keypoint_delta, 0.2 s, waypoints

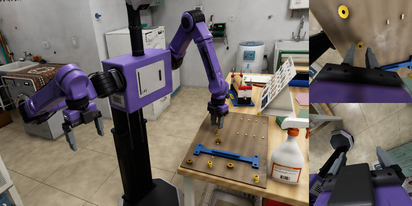R -260 391 609, 0 100 0, -68 0 -73, 94. L 274 591 965, 0 100 0, 56 0 -83, 34. Base. Camera 661, -4 42 91, 100 9 0

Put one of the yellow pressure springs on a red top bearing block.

R500500500 L499505500500500499500501499 B500500500
